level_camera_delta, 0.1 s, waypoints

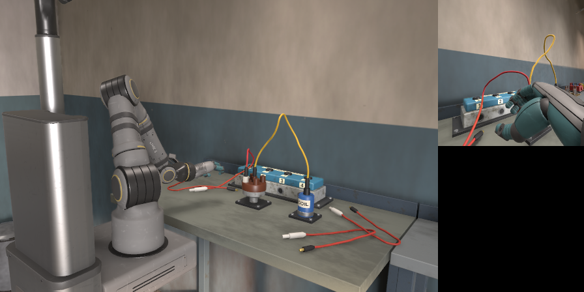R -14 356 1288, 37 51 78, 89 -43 -14, 30, tips 13 18 104, 18 60 105, 3 60 105. Base. Camera 463, 0 19 98, 100 -1 0

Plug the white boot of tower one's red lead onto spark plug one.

R489505512483482497500t500500500i500500500m500500500 B500500500
